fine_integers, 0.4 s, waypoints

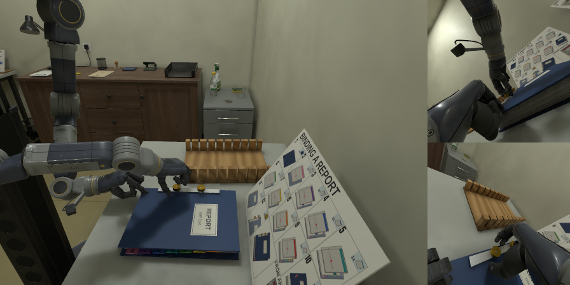R 426 -39 61, 12 11 -99, 74 66 17, 44, tips 15 17 125, 24 76 126, 6 75 125, -10 40 66, -21 39 60. L 323 -41 41, 81 9 -57, -57 -8 -82, 0, tips 21 -44 80, 17 -48 125, 6 -43 74, -10 -40 66, -22 -39 60. Base. Camera 519 -672 561, 4 88 -48, 100 -4 1
42628,-3865,6050,12546,27975,2332,4372,1456,1682,12474,2389,7564,12561,594,7544,12520,-982,3988,6604,-2111,3888,5956,32344,-4135,4124,-17318,15265,-8074,0,2139,-4376,8033,1712,-4793,12457,643,-4333,7444,-1011,-3975,6643,-2226,-3875,5982,0,0,0

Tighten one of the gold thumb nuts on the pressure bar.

42884,-3784,6012,2882,31024,2591,3473,1455,2386,12474,2389,6964,12561,594,7045,12520,-987,3998,6558,-2149,3950,5943,32466,-3900,3382,-17374,15378,-7879,0,2138,-4387,8001,2106,-3087,11666,644,-4333,7435,-1009,-3976,6634,-2224,-3875,5974,0,-6,-2
